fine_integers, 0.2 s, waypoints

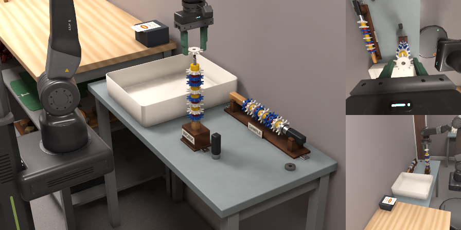R 455 -156 340, 0 0 -100, -100 1 0, 54. Base. Camera -380 -1478 979, 43 76 -49, 86 -51 -4
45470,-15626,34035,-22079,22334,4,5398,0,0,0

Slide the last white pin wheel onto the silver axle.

45470,-15732,33889,-22079,22334,7,4413,5,4,-1
